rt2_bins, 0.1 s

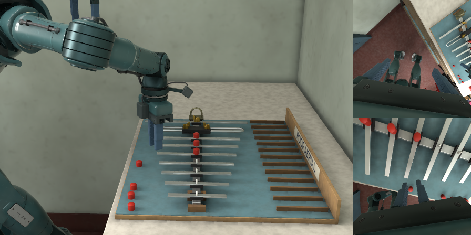R 313 -408 78, 0 0 -100, -22 -97 0, 23. L 352 -10 337, 0 0 -100, 0 -100 0, 110. Base. Camera -374 -1314 564, 60 72 -34, 77 -64 0

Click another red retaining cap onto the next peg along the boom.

0 121 133 123 128 128 128 203 128 128 128 128 128 128 0 128 128 128
